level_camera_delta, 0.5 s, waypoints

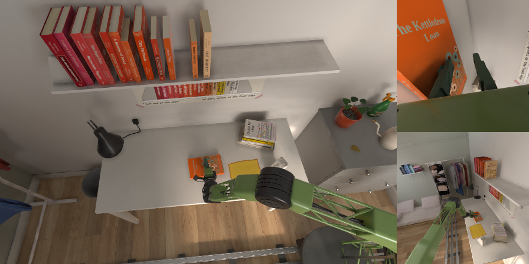R 25 1278 522, -14 33 93, -5 -95 32, 42. Base. Camera 2093, -1 87 50, 100 2 0

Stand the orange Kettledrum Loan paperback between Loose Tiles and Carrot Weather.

R501507393498504500502 B500500500
